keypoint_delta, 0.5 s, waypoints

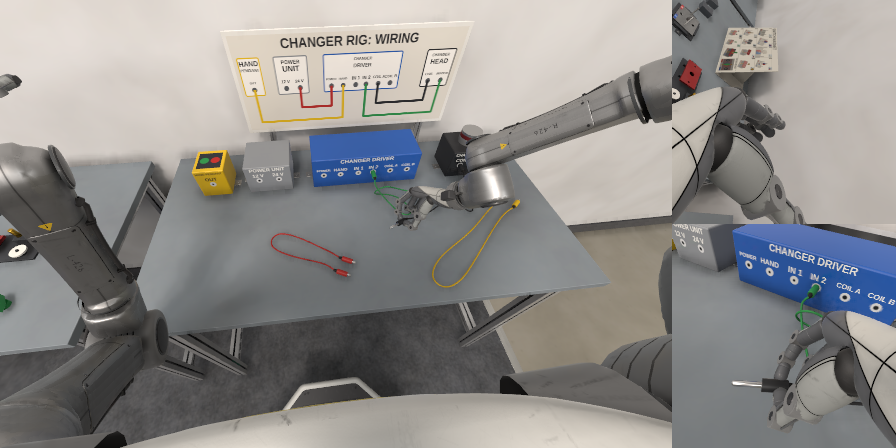R 183 573 437, -42 88 -24, -31 11 95, 0, tips 18 40 122, 25 62 123, 7 48 68, -11 47 60. L -508 186 370, -6 -5 100, 95 -31 4, 104, tips 9 10 133, 25 -112 135, 7 -113 135, -11 -113 131. Base. Head -7 53. Camera 627, 0 80 60, 100 0 0

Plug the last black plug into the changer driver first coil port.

R508490512479497524493499526t503525488i499478485m500500500r500500500 L500500500 B500500500
